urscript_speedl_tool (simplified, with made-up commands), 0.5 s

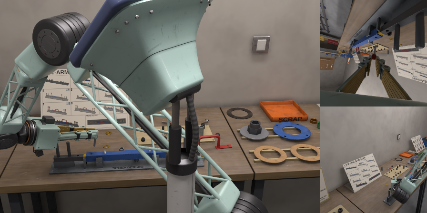R -276 722 1300, 74 33 59, -62 0 78, 15. Base. Camera 869, 0 42 91, 100 0 0

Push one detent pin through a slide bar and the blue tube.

speedl(in_tool([0.043, -0.012, -0.025, -0.54, -0.27, -0.15]), a=5)
rq_move(255)
set_base([0.000, 0.000, 0.000])
